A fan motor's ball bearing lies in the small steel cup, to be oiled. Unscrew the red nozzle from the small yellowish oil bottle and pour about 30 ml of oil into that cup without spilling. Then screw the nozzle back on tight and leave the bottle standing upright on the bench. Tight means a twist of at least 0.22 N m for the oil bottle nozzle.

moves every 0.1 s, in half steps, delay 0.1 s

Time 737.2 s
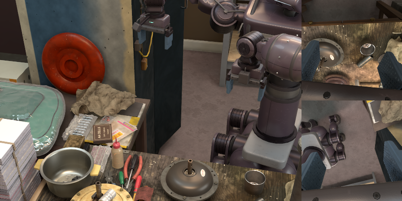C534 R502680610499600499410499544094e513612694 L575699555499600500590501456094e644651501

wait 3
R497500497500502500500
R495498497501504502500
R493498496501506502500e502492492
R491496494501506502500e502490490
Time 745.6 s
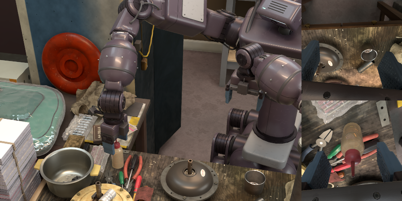C534 R469743543500600500545500589070e485646612 L576709556499600500590501457094e635680494

R500506500500500500496
hold
R500500500500500500496
hold
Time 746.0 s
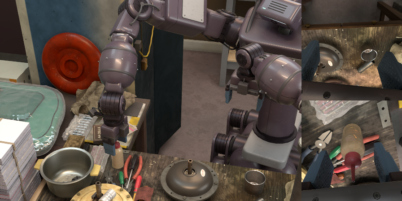C534 R469744543500600500545500589062e485647611 L576709555499600500590501457094e635680494

R500500500500500500496
hold
R500500500500500500496
hold
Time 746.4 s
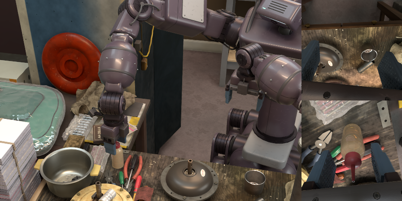C534 R469744543500600500545500589054e485647611 L576709555499600500590501457094e635680494

R500500500500500500496
hold
R500500500500500500496
hold
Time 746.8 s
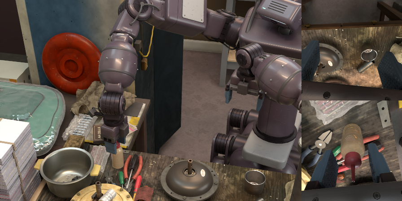C534 R469744543500600500545500589046e485647611 L576709555499600500590501457094e635680494

R500500500500500500496
hold
R500500500500500500496
hold
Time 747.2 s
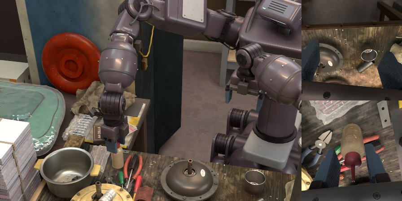C534 R469744543500600500545500589038e485647611 L576709555499600500590501457094e635680494

R500500500500500500496
hold
R500500500500500500496
hold
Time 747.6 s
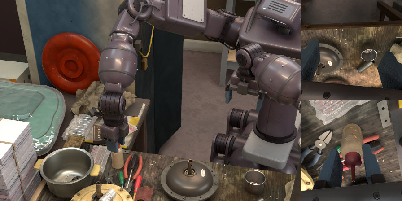C534 R469744543500600500545500589030e485647611 L576709555499600500590501457094e635680494

R500500500500500500496
hold
R500500500500500500496
hold
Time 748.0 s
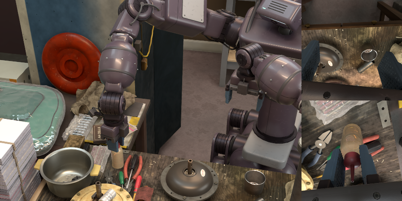C534 R469744543500600500545500589024e485647611 L576709555499600500590501457094e635680494

R500500500500500500496
hold
hold
R500498500
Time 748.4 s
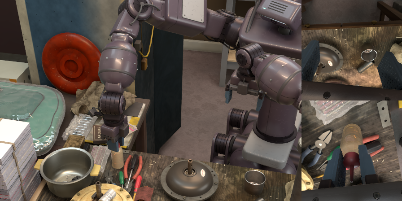C534 R469744543500600500545500589024e485647611 L576709555499600500590501457094e635680494

R500494500
R500486500
R500476500
R500472500
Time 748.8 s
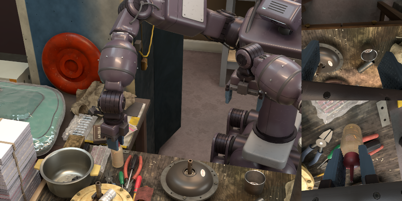C534 R469742543500600500545500589024e485647612 L576709555499600500590501457094e635680494

R500470500
R500474500
R500482500
R500490500
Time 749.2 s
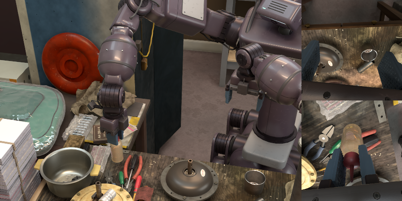C534 R469736543500600500545500589024e485644614 L576709555499600500590501457094e635680494

hold
hold
hold
hold
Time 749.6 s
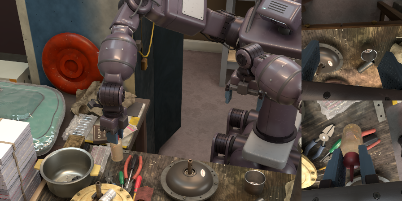C534 R469735543500600500545500589024e485644615 L576709555499600500590501457094e635680494

L498500501
L496504507504500501500
L495506513508500500500e498498501
L493508519510498500500e498496501
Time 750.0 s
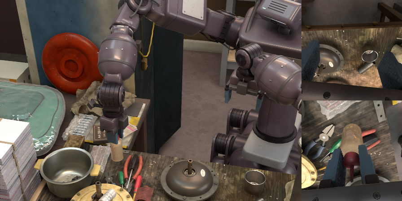C534 R469735543500600500545500589024e485644615 L575709557499600502590502457094e635680494

L490510524512498501500e495496503
L487514530516498502500e493500503
L486514534520496503500e493498503
L484514539522494501500e491498502
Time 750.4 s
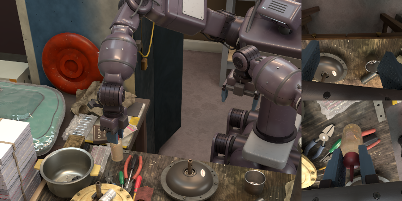C534 R469736543500600500545500589024e485644614 L573712562498599512591507458094e634679495

L484514543524494502500e489498504
L481514547527492500500e490500506
L478514548529490501500e488500505
L475514552531488501500e488498505
